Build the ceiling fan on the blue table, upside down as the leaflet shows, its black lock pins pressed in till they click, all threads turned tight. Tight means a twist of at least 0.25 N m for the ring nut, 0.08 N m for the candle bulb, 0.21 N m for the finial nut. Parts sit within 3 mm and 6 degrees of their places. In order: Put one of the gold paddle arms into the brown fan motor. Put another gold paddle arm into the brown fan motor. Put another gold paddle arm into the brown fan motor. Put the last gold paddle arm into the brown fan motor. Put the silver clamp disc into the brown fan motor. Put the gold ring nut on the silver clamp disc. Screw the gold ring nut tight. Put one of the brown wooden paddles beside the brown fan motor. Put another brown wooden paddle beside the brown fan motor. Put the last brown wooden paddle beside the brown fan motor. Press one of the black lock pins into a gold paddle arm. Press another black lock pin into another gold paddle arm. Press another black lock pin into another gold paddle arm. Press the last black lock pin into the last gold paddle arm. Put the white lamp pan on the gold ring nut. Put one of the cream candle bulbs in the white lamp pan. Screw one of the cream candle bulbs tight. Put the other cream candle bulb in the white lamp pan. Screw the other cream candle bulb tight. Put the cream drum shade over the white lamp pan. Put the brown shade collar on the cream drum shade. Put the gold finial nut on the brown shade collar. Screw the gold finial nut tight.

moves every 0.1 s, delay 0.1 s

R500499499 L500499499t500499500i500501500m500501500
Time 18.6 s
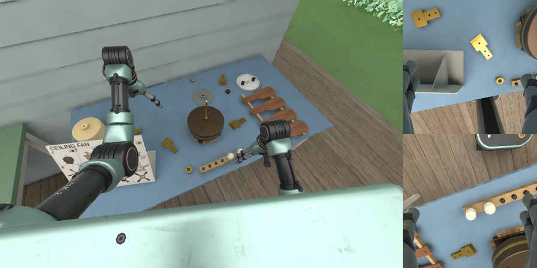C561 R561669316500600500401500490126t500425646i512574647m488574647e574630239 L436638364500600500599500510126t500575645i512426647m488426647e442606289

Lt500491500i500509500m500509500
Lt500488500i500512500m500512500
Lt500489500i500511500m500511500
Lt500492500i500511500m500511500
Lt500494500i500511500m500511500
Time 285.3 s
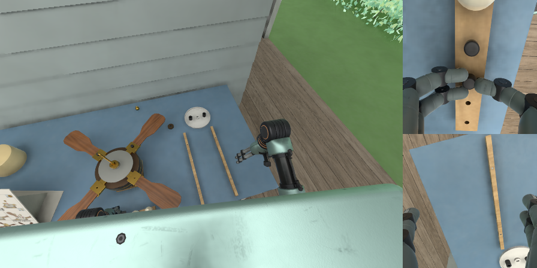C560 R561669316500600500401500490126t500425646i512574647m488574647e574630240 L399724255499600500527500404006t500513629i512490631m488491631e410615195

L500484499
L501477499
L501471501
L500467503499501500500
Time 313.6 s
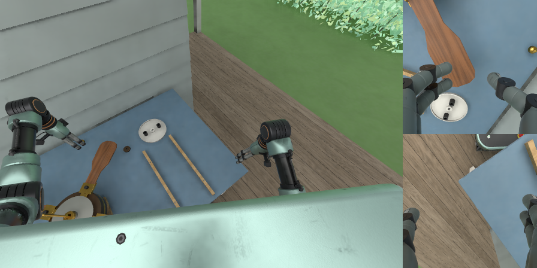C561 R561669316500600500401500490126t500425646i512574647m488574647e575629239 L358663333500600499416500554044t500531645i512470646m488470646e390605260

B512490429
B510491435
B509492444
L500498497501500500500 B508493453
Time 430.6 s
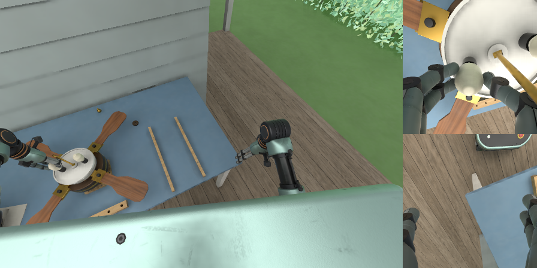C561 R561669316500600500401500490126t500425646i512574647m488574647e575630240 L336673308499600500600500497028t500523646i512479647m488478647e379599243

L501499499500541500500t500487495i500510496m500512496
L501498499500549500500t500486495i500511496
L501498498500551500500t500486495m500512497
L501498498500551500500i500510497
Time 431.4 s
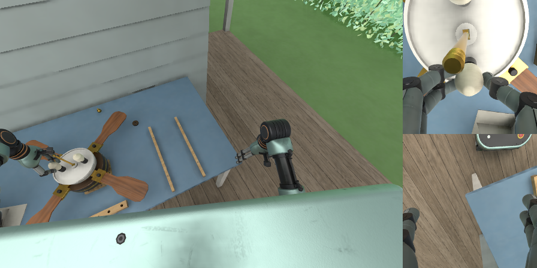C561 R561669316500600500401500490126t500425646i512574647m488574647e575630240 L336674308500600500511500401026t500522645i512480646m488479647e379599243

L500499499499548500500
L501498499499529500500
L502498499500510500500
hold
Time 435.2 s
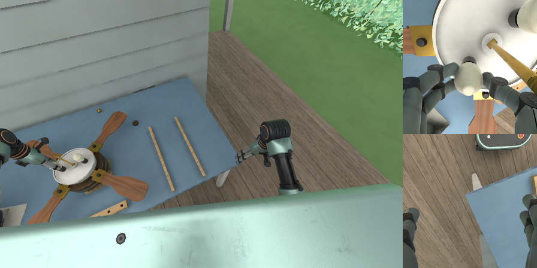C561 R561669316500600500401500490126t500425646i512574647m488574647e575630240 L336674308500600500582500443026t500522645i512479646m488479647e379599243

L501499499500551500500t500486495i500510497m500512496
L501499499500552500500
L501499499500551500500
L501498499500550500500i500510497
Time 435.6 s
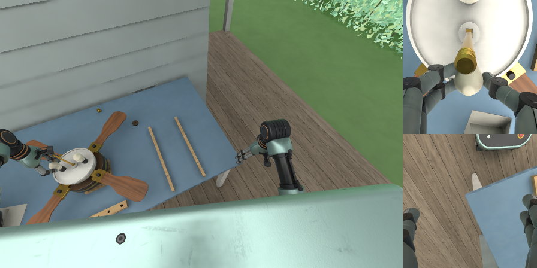C560 R561669316500600500401500490126t500425646i512574647m488574647e575630240 L336674308499600500519500402026t500522645i512479646m488479646e379599243

L501499499500547500500
L501499499500530500500
Lt500491497i500507498m500508498
Lt500489497i500508498m500509498
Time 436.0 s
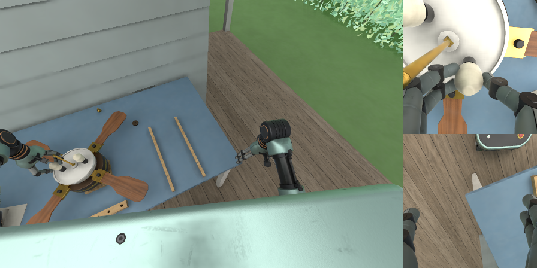C561 R561669316500600500401500490126t500425646i512574647m488574647e575630240 L335674308500600500466500406026t500522645i512479646m488479646e379599243

Lt500488496m500510497
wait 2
Li500509497
hold
Lt500492497i500506498m500507498
L502498498500500500500t500498500i500502500m500502500
L502498498500499500500t500501500i500499500m500499500
L502498498500498500500t500502500i500498500m500498500
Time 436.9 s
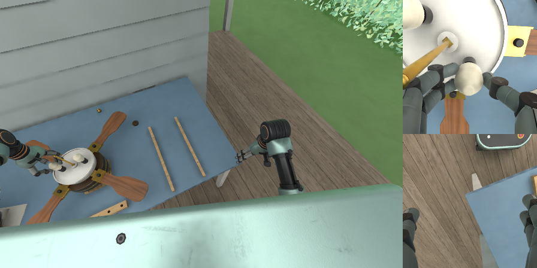C561 R561669316500600500401500490126t500425646i512574647m488574647e575630240 L335674308500600500467500406028t500523645i512478646m488478647e379599243

L502499499500494500500t500503500i500496500m500497500
L501499499500482500500t500504500i500496500m500496500
L501498499500469500500
L501498499500463500500i500498500m500497500
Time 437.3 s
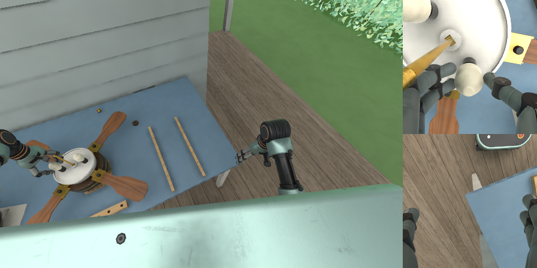C561 R561669316500600500401500490126t500425646i512574647m488574647e575630240 L336674308500600500492500400036t500527645i512474646m488474647e379599243

L501498499500462500500t500501500
L501499499500463500500i500499500
L502498499500466500500t500501500
L502498499500480500500
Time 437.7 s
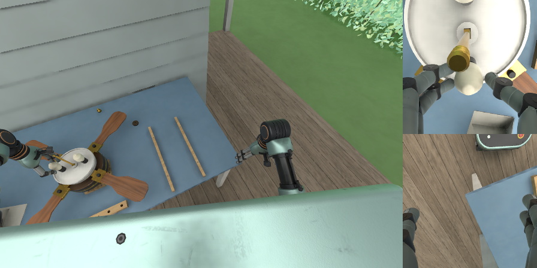C561 R561669316500600500401500490126t500425646i512574647m488574647e575630240 L336674308500600500545500411038t500528645i512473647m488473647e379599243

hold
L501499499500499501500
hold
hold
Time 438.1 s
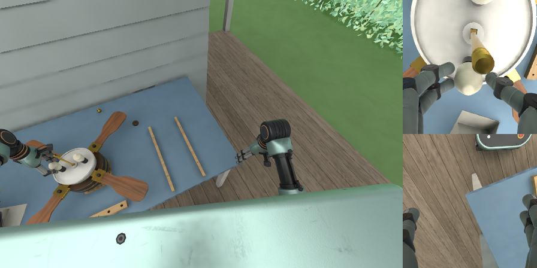C561 R561669316500600500401500490126t500425646i512574647m488574647e575630240 L336674308500600500551500414039t500529645i512473647m488473647e379599243

L501498499501501500500t500495500i500505500m500506500
hold
L501498499500501500500t500495500i500505500m500506499
L501499500t500495500i500505500m500505499
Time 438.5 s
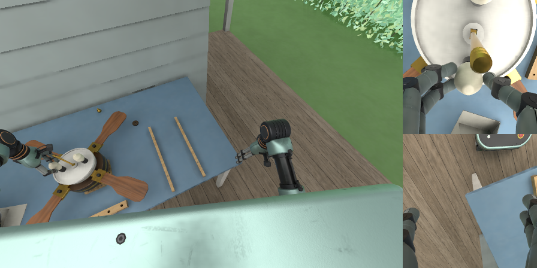C560 R561669316500600500401500490126t500425646i512574647m488574647e575630240 L336674308500600500550500413030t500524645i512477647m488478647e379599243

L501499500500502500500t500498499i500502499m500503499
L501499499500503500500t500492497i500505498m500507498
L501499499500506500500t500487495i500509497m500511497
L501498499500511500500t500485495i500510497m500512496
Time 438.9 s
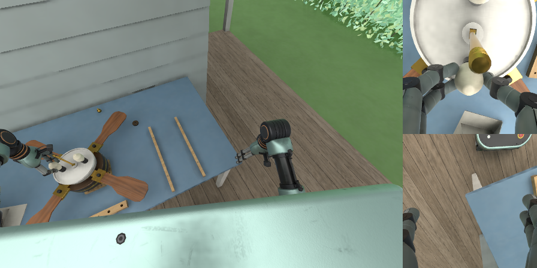C561 R561669316500600500401500490126t500425646i512574647m488574647e575630240 L336674308500600500545500411026t500522645i512479646m488479646e379599243

L501498499500514500500i500510497
L502498498500514500500i500511497
L502498498500514500500
L502498498500514500500
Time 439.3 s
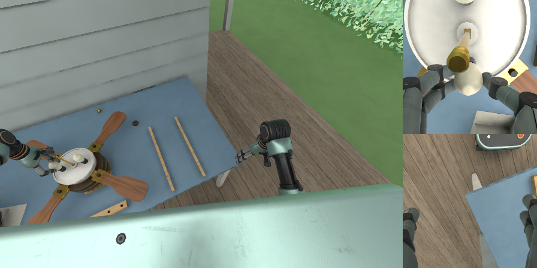C561 R561669316500600500401500490126t500425646i512574647m488574647e575630240 L336674308500600500526500403026t500521645i512479646m488479646e379599243

L502499498500514500500
L502499498500513500500
L502499498500508500500
hold
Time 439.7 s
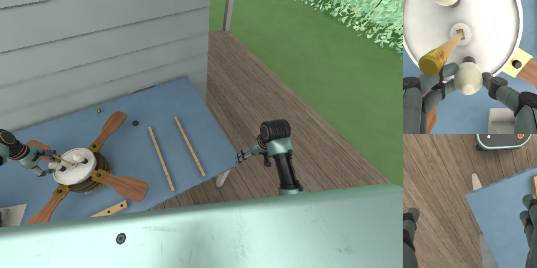C561 R561669316500600500401500490126t500425646i512574647m488574647e575630240 L335674308500600501510501400025t500521645i512478646m488480646e379599243

hold
L503499498500497500500
L503499498500494500500
L503499498500492500500
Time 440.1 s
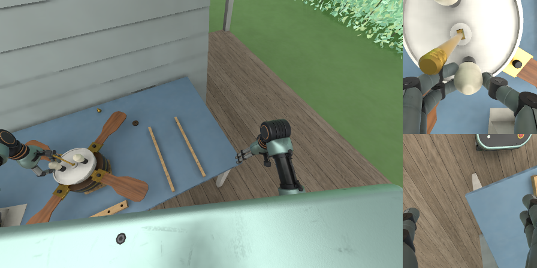C561 R561669316500600500401500490126t500425646i512574647m488574647e575630240 L335674308500600501514501401025t500521645i512478646m488480646e379599243

L503499498500492500500
L502499499500495500500
hold
hold
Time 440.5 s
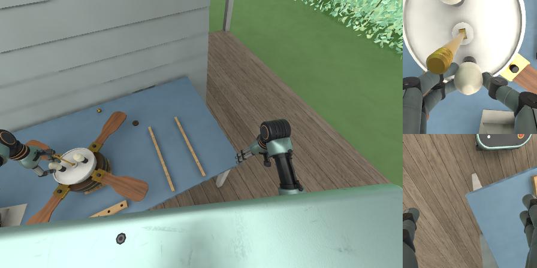C560 R561669316500600500401500490126t500425646i512574647m488574647e575630240 L336674308500600500521501402025t500521645i512479646m488480646e379599243

R500496502502497501500 Lt500493498i500506498m500506498
R499493504505493501500 L502498500t500499500i500500501m500501500
R499490506508490501500 L502497500t500501500i500498500m500498500
R498487508510488501500 L502497499t500502500i500497500m500497500
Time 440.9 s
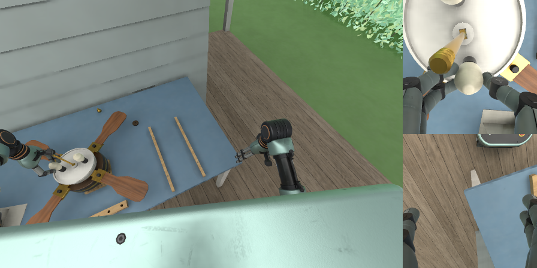C560 R560666318499600507402500481126t500425646i512574647m488574647e576629239 L336674308500600500521500402028t500523645i512478647m488478647e379599243

R498484510511486502500 L501495499t500503500i500496500m500496500
R497482512513483502500 L501492499t500508500i500493500m500492500
R497480512514482501500 L501484499
R496479511514482500500 L501475498i500495500
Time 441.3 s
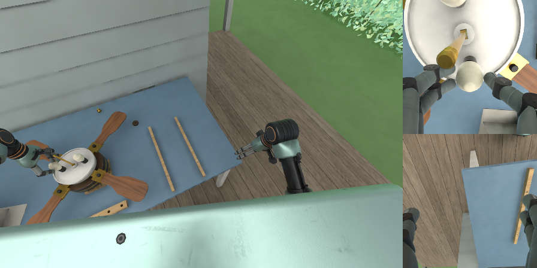C561 R558659324493597524409504458126t500425646i512574647m488574647e580628236 L336670308500600501521501402042t500530645i512471647m488471647e378597241

R496479510514483499500 L501463498
R496480509514484499500 L501455499m500499500
R497482508512486499500 L501452499
R497484506510488498500 L501453499
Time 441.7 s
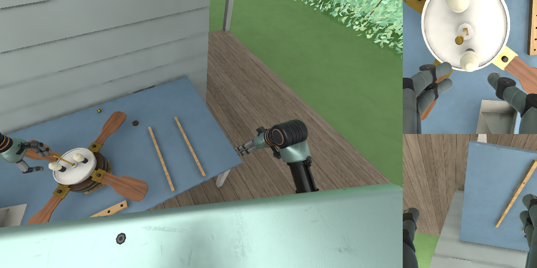C560 R556650329487591540422516439126t500425646i512574647m488574647e586626235 L336653308499600501521501402045t500532645i512469647m488470647e372588237

R498488504508491498500 L501463499
R499492503506494499500 L501474499
R500495502 L501486499
R501497500501499500500
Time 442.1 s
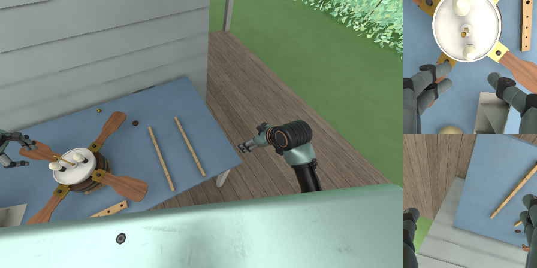C560 R555646331485587547429523434126t500425646i512574647m488574647e588625234 L336641308499600501521501402046t500532645i512469647m488469647e368581235

R501499499
hold
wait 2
R502499498
R503499498
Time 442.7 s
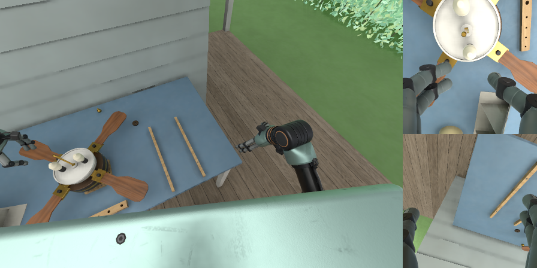C560 R555646331485587547429523433126t500425646i512574647m488574647e589625234 L336641308500600501521501402046t500532645i512469647m488469647e368581235

hold
hold
hold
B500501500
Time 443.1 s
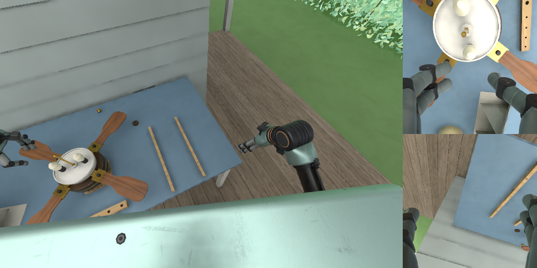C560 R555646330485587547429523433126t500425646i512574647m488574647e590625234 L336641308500600501521501402046t500532645i512469647m488469647e368581235

B498505499
B497511497
B495517495
B493522494
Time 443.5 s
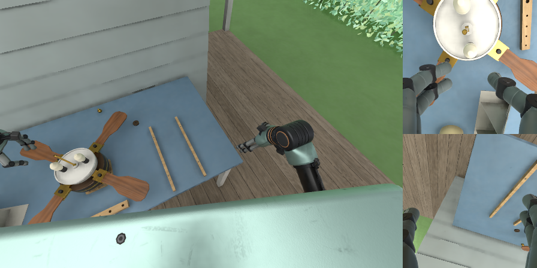C561 R555646330484587547429523433126t500425646i512574647m488574647e589625233 L335641308499600500521501402046t500532645i512469647m488469647e366581234

B491527493
B490532492
L500499498 B489537490
B488542489
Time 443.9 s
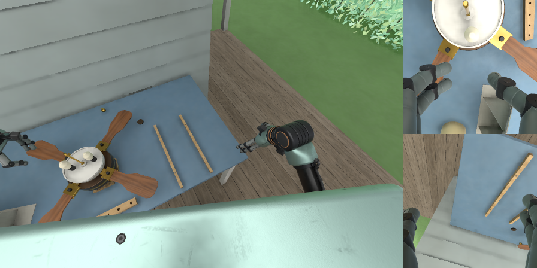C560 R555646330485587547429523433126t500425646i512574647m488574647e590625234 L335641308500600501521501402046t500532645i512469647m488469647e367581235

B486547488
B485551487
B484553486
R499499498 B484556485
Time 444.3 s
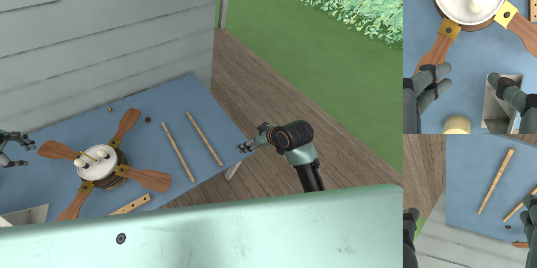C560 R555646330485587547429523433126t500425646i512574647m488574647e590625234 L336641308500600501521501402046t500532645i512469647m488469647e368581235

B482561484
B481564483
B481565483
B480569482
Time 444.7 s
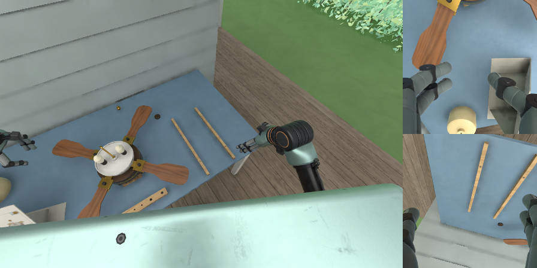C560 R555646330485587547429523433126t500425646i512574647m488574647e589625234 L336641308500600500521501402046t500532645i512469647m488469647e367581235

B480570482
B480569482
B479571481
B479571481
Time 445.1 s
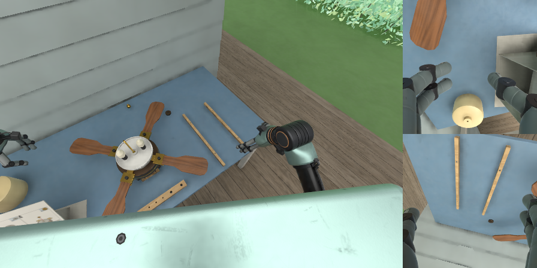C560 R555646330485587547429523433126t500425646i512574647m488574647e590625234 L336641308500600500521501402046t500532645i512469647m488469647e368581235

B480571481
B480569482
B480569482
B481565483
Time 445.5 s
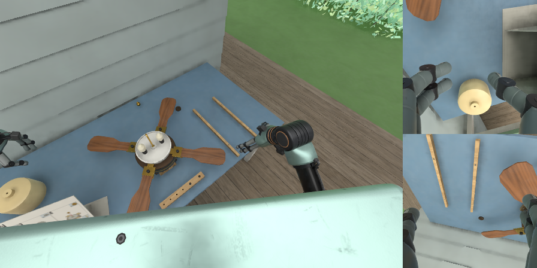C560 R556646331485587547429523433126t500425646i512574647m488574647e590625234 L336641308500600501521501402046t500532645i512469647m488469647e368581235

B481564483
B481563484
B483558485
B484556485
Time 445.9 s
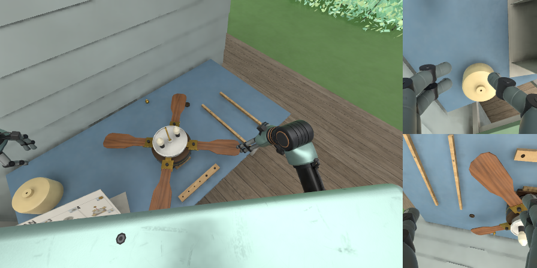C560 R556646331485587547429523433126t500425646i512574647m488574647e590625234 L336641308500600501521501402046t500532645i512469647m488469647e368581235

B485552486
B485548487
B486544488
B488540490
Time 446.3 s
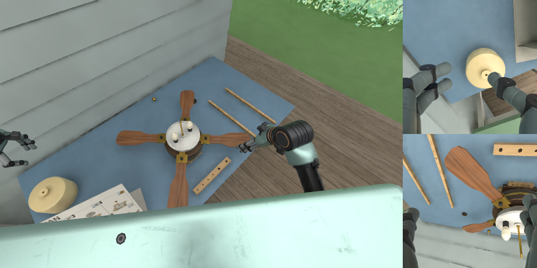C560 R556646330485587547429523433126t500425646i512574647m488574647e591625234 L336641308500600500521501402046t500532645i512469647m488469647e368581235

B490535491
B491530492
B493524494
B495518495
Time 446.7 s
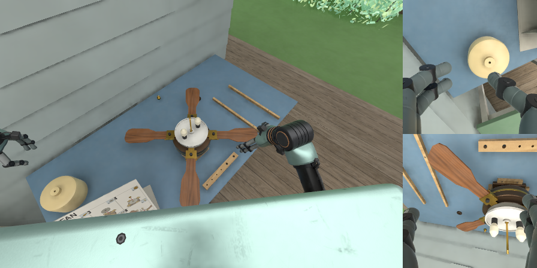C560 R556646331485587547429523433126t500425646i512574647m488574647e591625234 L336641308500600501521501402046t500532645i512469647m488469647e369581235

B496513496
B497508498
hold
hold
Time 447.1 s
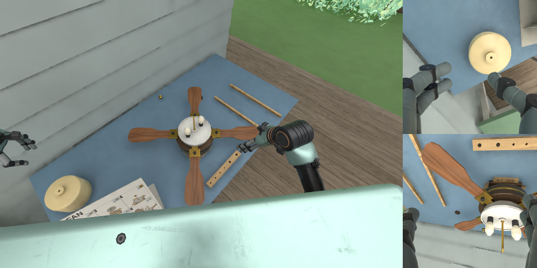C560 R556646331485587547429523433126t500425646i512574647m488574647e591625234 L336641308500600501521501402046t500532645i512469647m488469647e368581235

hold
hold
hold
hold
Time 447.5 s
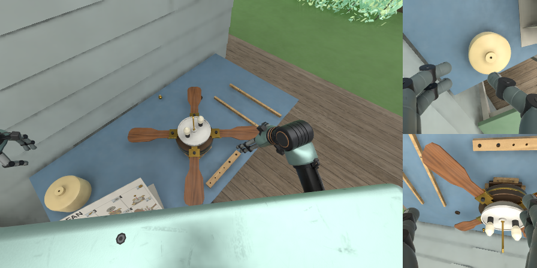C561 R555646330485587547429523433126t500425646i512574647m488574647e589625233 L336641308500600500521501402046t500532645i512469647m488469647e368581235

hold
hold
hold
L500510494t500502500i500498500m500498500
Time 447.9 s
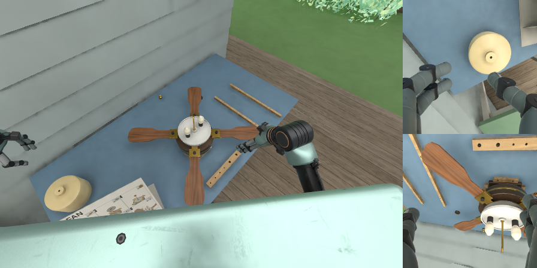C560 R555646330485587547429523433126t500425646i512574647m488574647e590625234 L336641308500600501521501402046t500532645i512469647m488469647e368581235

L498523488499499499500t500505500i500495500m500495500
L496535481499498498500t500505500m500495500
L493544478
L492550474500498500500
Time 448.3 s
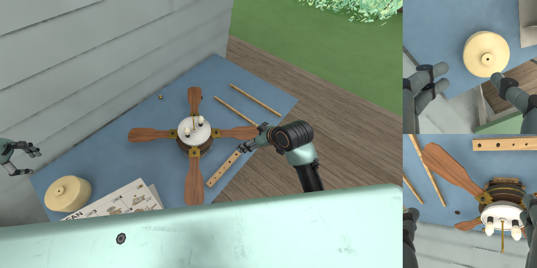C561 R555646330485587547429523433126t500425646i512574647m488574647e590625234 L333656301502600499523499403055t500536645i512465647m488465647e369585232

L493550473
L494549472500499501500
L496543475
L497533480501499502500
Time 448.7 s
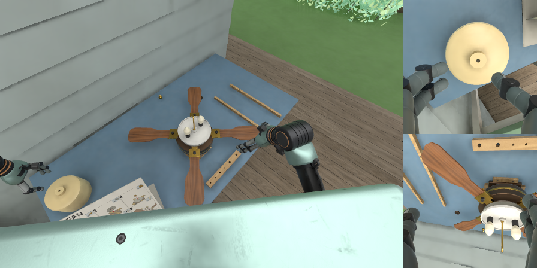C560 R555646330485587547429523433126t500425646i512574647m488574647e590625234 L330678290502600499525499403055t500537645i512464647m488464647e374593230

L498522485
L499511491
hold
hold
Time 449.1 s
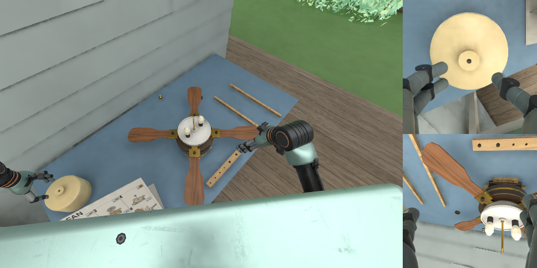C560 R555646331485587547429523433126t500425646i512574647m488574647e590625234 L329685286500600500526500403055t500537645i512464647m488464647e375595229

hold
hold
L501510499
L500523499
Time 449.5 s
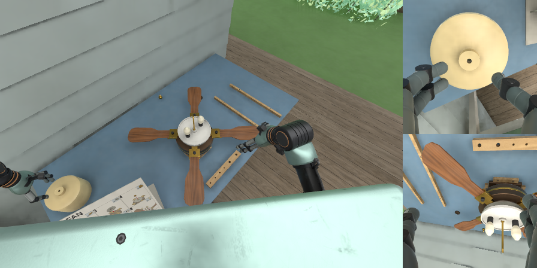C560 R555646330485587547429523433126t500425646i512574647m488574647e590625234 L329686286500600500526500403055t500537645i512464647m488464647e376596230

L501531500
L501533500500500501500
L501526499
L501517499
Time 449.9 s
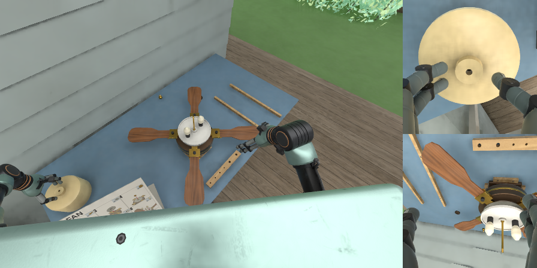C561 R555646330485587547429523433126t500425646i512574647m488574647e590625234 L329700286500600500526500403055t500537645i512464647m488464647e382603240

L501507499
hold
hold
hold
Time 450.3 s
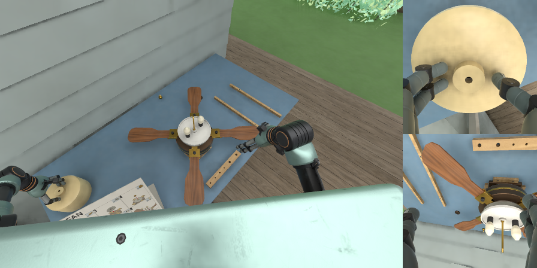C560 R555646330485587547429523433126t500425646i512574647m488574647e590625234 L329702286500600500525500403055t500537645i512464647m488464647e383604242

Lt500496500i500504500m500504500
Lt500495500i500505500m500505500
Lt500495500i500505500m500505500
Lt500495500i500505500m500505500
Lt500495500i500505500m500505500
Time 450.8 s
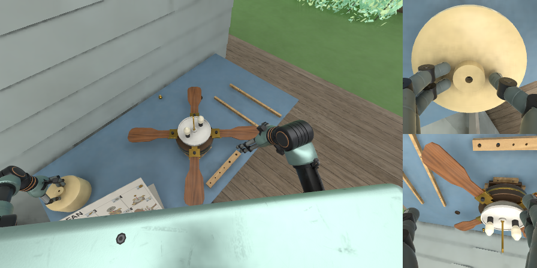C561 R555646330485587547429523433126t500425646i512574647m488574647e590625234 L329702286499600500526500403046t500532645i512469647m488469647e383604242

Lt500495500i500505500m500505500
Lt500495500i500505500m500505500
Lt500495500i500505500m500505500
Lt500498500i500505500m500501500
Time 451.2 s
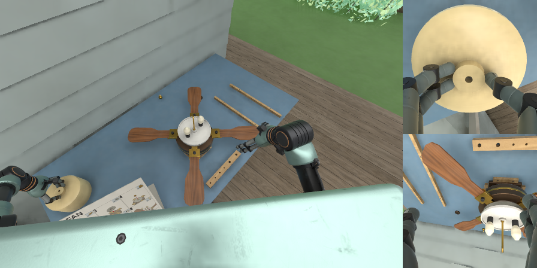C560 R555646330485587547429523433126t500425646i512574647m488574647e590625234 L329702286499600500526500403035t500526646i512475647m488474647e383604242

Li500501500m500501500
Lt500491497i500506498m500507498
Lt500483494i500512496m500513496
Lt500478491i500517494m500517494
Lt500479492
Lm500517495
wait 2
L501495499
